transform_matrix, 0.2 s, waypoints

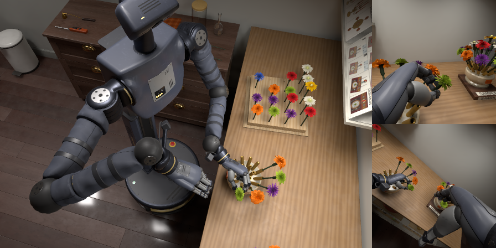R 442 -221 1240, 0 -1 -100, 87 49 0, 96, tips 15 -12 123, 21 106 124, 4 106 125, -13 107 122, -28 104 102. L 557 -42 972, 57 -49 -66, -81 -49 -33, 4, tips 15 -38 124, 23 -58 125, 6 -56 124, -10 -43 56, -22 -42 51. Base. Camera 650 -461 2076, -36 40 -84, 75 66 -1
right matrix: -0.494 0.869 0.001 0.442 0.869 0.494 -0.006 -0.221 -0.006 -0.003 -1.000 1.240; gripper: 0.096; thumb: 0.015 -0.012 0.123; index: 0.021 0.106 0.124; middle: 0.004 0.106 0.125; ring: -0.013 0.107 0.122; little: -0.028 0.104 0.102
left matrix: 0.161 -0.806 0.569 0.557 -0.720 -0.490 -0.491 -0.042 0.675 -0.331 -0.659 0.972; gripper: 0.004; thumb: 0.015 -0.038 0.124; index: 0.023 -0.058 0.125; middle: 0.006 -0.056 0.124; ring: -0.010 -0.043 0.056; little: -0.022 -0.042 0.051
base: 0.000 0.000 0.000

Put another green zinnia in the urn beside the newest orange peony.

left matrix: 0.161 -0.806 0.570 0.556 -0.720 -0.490 -0.491 -0.039 0.675 -0.331 -0.659 0.968; gripper: 0.000; thumb: 0.016 -0.047 0.121; index: 0.023 -0.055 0.124; middle: 0.006 -0.050 0.122; ring: -0.011 -0.042 0.057
